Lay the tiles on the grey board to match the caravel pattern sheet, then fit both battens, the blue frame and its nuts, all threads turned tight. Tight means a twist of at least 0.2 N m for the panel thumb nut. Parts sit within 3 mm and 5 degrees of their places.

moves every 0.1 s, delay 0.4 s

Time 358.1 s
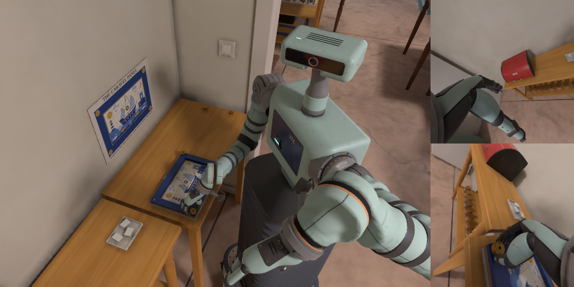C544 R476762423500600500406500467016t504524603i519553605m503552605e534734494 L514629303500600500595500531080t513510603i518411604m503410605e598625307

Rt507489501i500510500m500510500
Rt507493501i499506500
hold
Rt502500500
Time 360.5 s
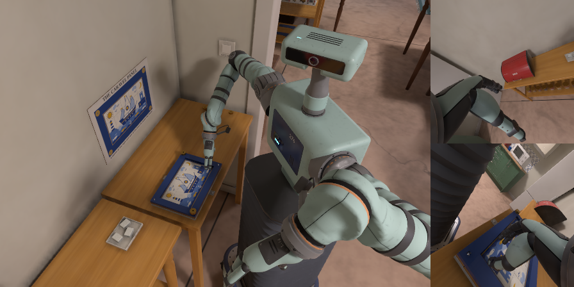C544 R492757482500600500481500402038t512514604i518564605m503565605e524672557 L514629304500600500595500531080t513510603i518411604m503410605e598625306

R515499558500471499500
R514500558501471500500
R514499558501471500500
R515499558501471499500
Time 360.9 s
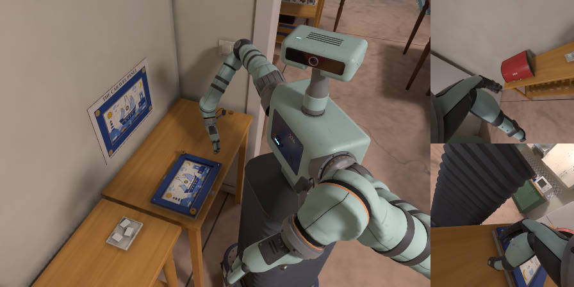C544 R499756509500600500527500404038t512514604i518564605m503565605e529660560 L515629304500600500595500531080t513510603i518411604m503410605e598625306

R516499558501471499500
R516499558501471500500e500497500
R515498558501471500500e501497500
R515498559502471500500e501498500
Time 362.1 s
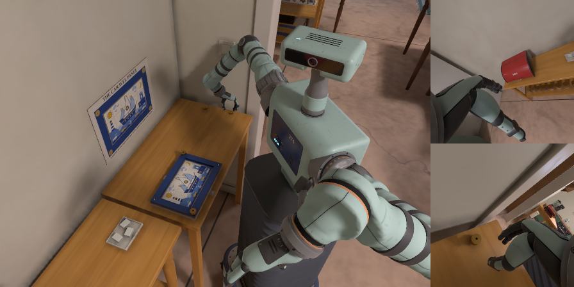C544 R517757581500600498600500496038t512514604i518564605m503565605e535657561 L514629304500600500595500531080t513510603i518411604m503410605e598626307

hold
R501500500
hold
hold
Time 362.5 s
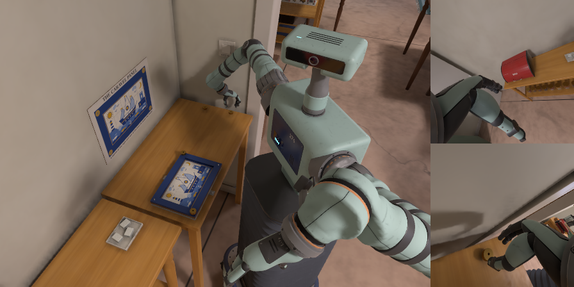C544 R520759591500600500599500514038t512514604i518564605m503565605e539662562 L515629304500600500595500531080t513510603i518411604m503410605e598625306

hold
hold
R501498499
R501498498
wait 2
R500506498
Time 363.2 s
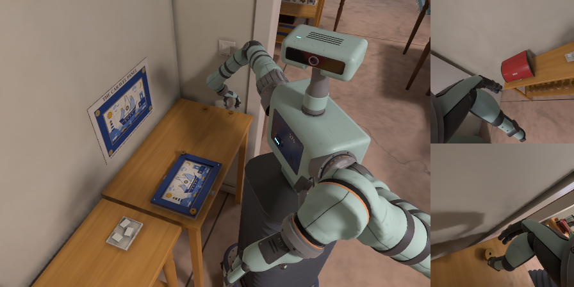C544 R520760591500600500599500514038t512514604i518564605m503565605e540663562 L514629304500600500595500531080t513510603i518411604m503410605e598625306

R500513498
R499515499
R500514499
R500511499
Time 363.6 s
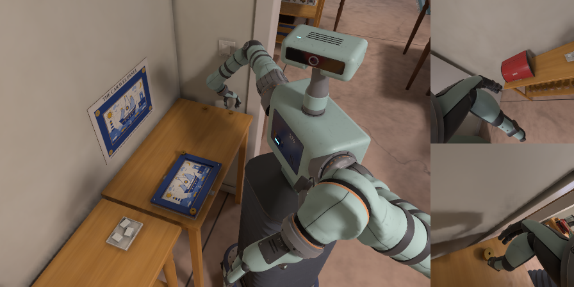C544 R520760591500600500599500515038t512514604i518564605m503565605e540663562 L514629304500600500595500531080t513510603i518411604m503410605e598625306

R500508500
hold
hold
hold
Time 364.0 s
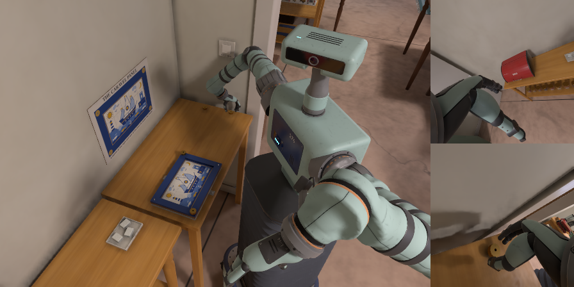C544 R520767590501600500599500514038t512514604i518564605m503565605e540670561 L514629304500600500595500531080t513510603i518411604m503410605e598625306

Rt501505500i500495500m500495500
hold
Rt500505500i500495500m500495500
Rt500504500i500494500m500495500
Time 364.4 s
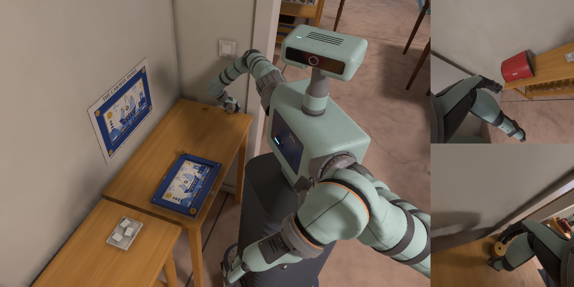C544 R520769591500600500599500514038t512514604i518564605m503565605e540673561 L514629304500600500595500531080t513510603i518411604m503410605e598625306

Rt500504500i500494500m500495500
R501499499t500504500i500494500m500495500
Rt500504500i500494500m500495500
Rt500499500i500499500m500495500
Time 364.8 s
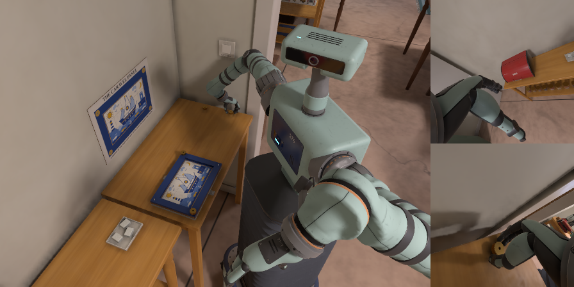C544 R520769591500600500599500514028t513518604i518559605m503559605e540673561 L514629304500600500595500531080t513510603i518411604m503410605e598625306

Rt500501500i500498499m500499500
Rt500506499i500495498
Rt501511498i500493498m500499499
Rt501510498m500498499
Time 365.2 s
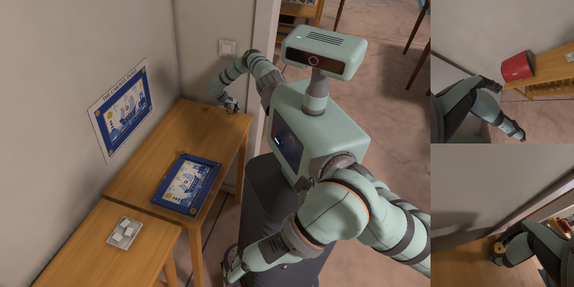C544 R520769590500600500599500514020t513521605i518553606m503554606e540673561 L514629304500600500595500531080t513510603i518411604m503410605e598625306

R500491500m500497499
R500477500i499493498
R500469498t501509498
R499469492t501511498
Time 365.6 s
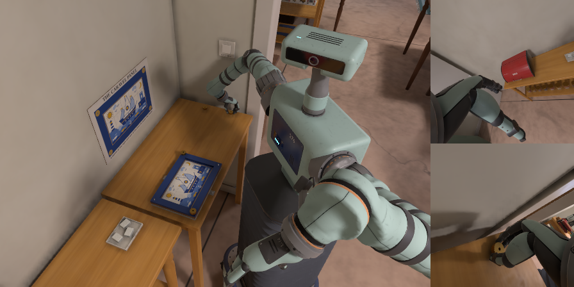C544 R520769590500600500599500514019t513521605i518552605m503553605e540673561 L514629304500600500595500531080t513510603i518411604m503410605e598625306

R497476480500498500500t501512497i499492498m500497499
R495485464500495500500
R492492452499493500500m500496498
R490497443499492499500
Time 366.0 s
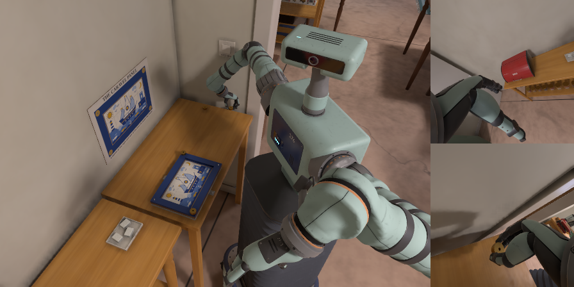C544 R520760590500600500599500515019t513521605i518552605m503553605e540664562 L514629304500600500595500531080t513510603i518411604m503410605e598625306

R490499439499491499500
R490499438499491500500
R490499438499491500500
R490499439499491500500
